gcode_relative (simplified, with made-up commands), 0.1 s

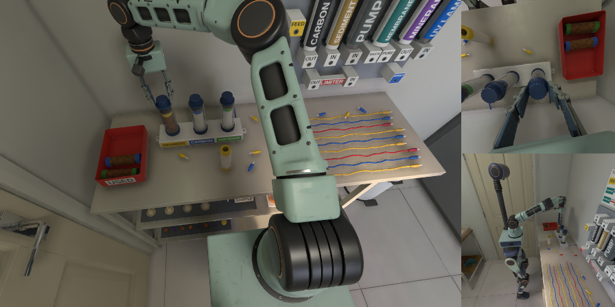R 581 291 229, 0 0 -100, -13 99 0, 50. Base. Head -8 57. Camera -11 126 743, 54 -7 -84, -13 -99 0

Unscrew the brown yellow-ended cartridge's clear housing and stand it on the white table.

G91 G1 X0.1 Y0.4 Z-0.3 A-0.1 B-0.1 C-12.0 S49.7
